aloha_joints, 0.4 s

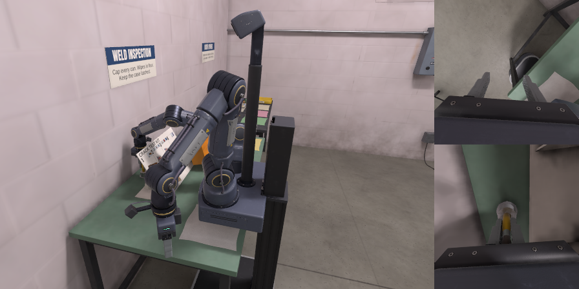R joints -25 81 -60 58 45 62 72, 627 -169 73, 0 0 -100, -100 1 0, 15. L joints 25 -8 -42 119 -17 49 -27, 140 499 238, 0 0 -100, 52 -85 0, 66. Torso joints 594. Base. Camera -132 993 804, 22 -89 -40, -97 -25 2
[0.442, -0.145, -0.734, 2.085, -0.300, 0.858, -0.477, 0.60, -0.439, 1.418, -1.043, 1.014, 0.786, 1.088, 1.264, 0.14, 0.594, 0.000, 0.000, 0.000]

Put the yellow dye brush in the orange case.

[0.442, -0.145, -0.734, 2.085, -0.300, 0.858, -0.476, 0.60, -0.454, 1.382, -1.053, 1.020, 0.768, 1.121, 1.269, 0.12, 0.594, 0.000, 0.000, 0.000]
